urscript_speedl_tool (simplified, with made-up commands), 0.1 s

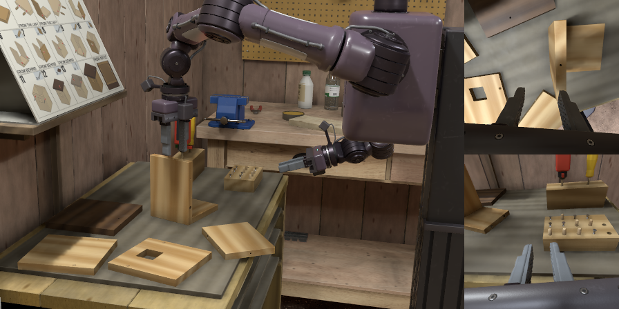R 160 500 1742, -94 31 11, 11 0 99, 22. L -128 382 1474, 0 100 0, 64 0 77, 45. Base. Camera 595, 1 26 97, 100 -2 0

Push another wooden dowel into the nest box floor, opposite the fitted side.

right: speedl(in_tool([0.027, 0.010, 0.057, 0.16, -0.13, -0.06]), a=5)
right: rq_move(203)
left: speedl(in_tool([-0.040, -0.041, -0.010, -0.09, 0.06, 0.35]), a=5)
left: rq_move(71)
set_base([0.000, 0.000, 0.00])
